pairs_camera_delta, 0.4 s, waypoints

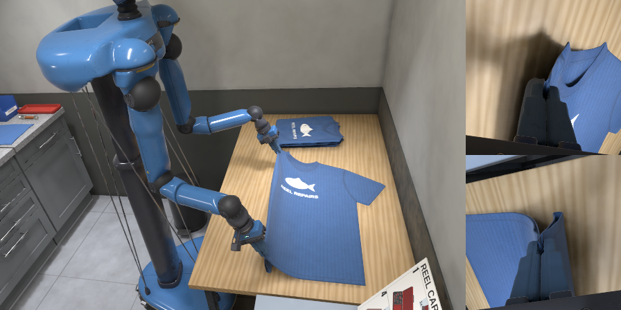R 107 332 1232, 52 75 42, -83 33 44, 5. L 219 -24 1737, 53 74 41, 83 -35 -44, 5. Base. Camera 1096, -11 -82 -57

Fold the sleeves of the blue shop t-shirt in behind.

R: position x=+48 y=-21 z=+21 rotation rx=-0.5 ry=-3.5 rz=-2.2 grip=+2 | L: position x=+4 y=-21 z=+29 rotation rx=-0.1 ry=-3.5 rz=-2.5 grip=+2 | base forward=-18 left=+0 turn_left=-3.7
